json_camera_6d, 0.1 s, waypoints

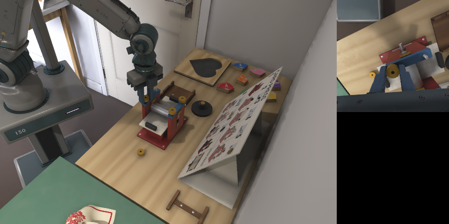R -78 -50 876, -5 70 71, 77 -43 47, 24. Base. Camera 753, 3 -70 -71
{"arm": {"position": [-0.078, -0.050, 0.876], "rotation": [-0.641, -0.569, 0.515, 0.766, -0.434, 0.475], "gripper": 0.024}, "base": [0.000, 0.000, 0.000]}

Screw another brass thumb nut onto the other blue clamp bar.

{"arm": {"position": [-0.078, -0.050, 0.877], "rotation": [-0.393, -0.667, 0.633, 0.918, -0.248, 0.309], "gripper": 0.000}, "base": [0.000, 0.000, 0.000]}
